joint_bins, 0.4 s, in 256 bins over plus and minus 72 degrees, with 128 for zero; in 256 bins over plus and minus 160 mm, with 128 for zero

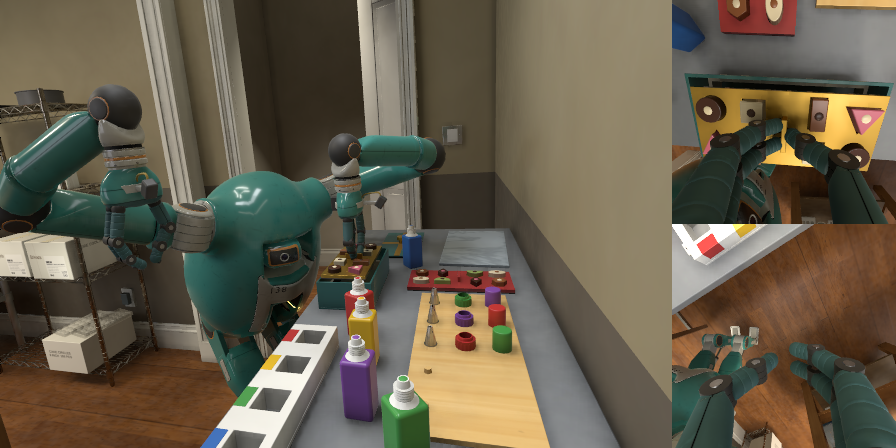R joints 105 117 -41 113 -56 115 -61, 332 -410 196, 0 0 -100, 11 -99 0, 12, tips 0 -15 145, 12 14 146, -12 14 147. L joints 129 48 -67 113 -67 99 38, 374 24 91, -3 4 -100, 51 -86 -5, 0, tips 0 9 145, 12 -9 146, -12 -9 146. Torso joints 376. Base. Camera 1017 -602 378, -72 65 -23, 68 73 -9

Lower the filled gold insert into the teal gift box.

128 128 128 128 128 128 128 23 128 128 128 128 128 128 128 128 128 123 131 127 131 125 120 125 0 128 128 128 128 128 128 128 128 128 128 128 128 128
